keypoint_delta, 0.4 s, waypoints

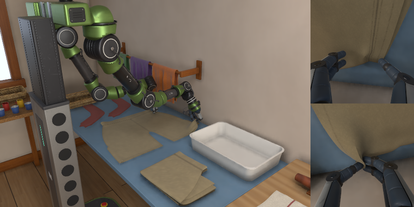R 247 769 1587, 21 93 29, -59 -12 80, 0, tips 0 -5 141, 12 9 144, -12 8 144. L -50 777 1800, 19 98 9, -60 4 80, 76, tips 0 47 146, 12 -46 147, -12 -46 146. Base. Camera 811, -1 38 93, 100 3 0

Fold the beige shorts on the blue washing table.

R500500501t500517490i500484492m500484492 L500518501501500504505498496t500500499i500500500m500500500 B500500500
